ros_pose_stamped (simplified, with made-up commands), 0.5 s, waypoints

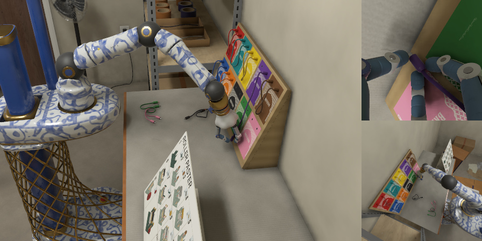R 687 -192 57, 37 5 -93, 93 -4 37, 22, tips 0 -27 145, 9 9 145, -17 3 146. Base. Camera 326 -1332 963, 10 81 -57, 99 -13 -1
pose: {position: {x: 0.6870, y: -0.1922, z: 0.0572}, orientation: {x: 0.704, y: 0.684, z: 0.152, w: 0.115}}
gripper: {position: 0.0216}
thumb: {thumb_x: 0.0000, thumb_y: -0.0268, thumb_z: 0.1454}
index: {index_x: 0.0091, index_y: 0.0087, index_z: 0.1450}
middle: {middle_x: -0.0167, middle_y: 0.0027, middle_z: 0.1465}
base: {forward: 0.0000, left: 0.0000, turn_left: 0.000}

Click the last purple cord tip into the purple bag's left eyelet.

pose: {position: {x: 0.6879, y: -0.1921, z: 0.0571}, orientation: {x: 0.704, y: 0.683, z: 0.153, w: 0.116}}
gripper: {position: 0.0378}
thumb: {thumb_x: 0.0000, thumb_y: -0.0374, thumb_z: 0.1464}
index: {index_x: 0.0235, index_y: 0.0089, index_z: 0.1483}
middle: {middle_x: -0.0155, middle_y: 0.0031, middle_z: 0.1478}
base: {forward: -0.0001, left: 0.0000, turn_left: 0.000}
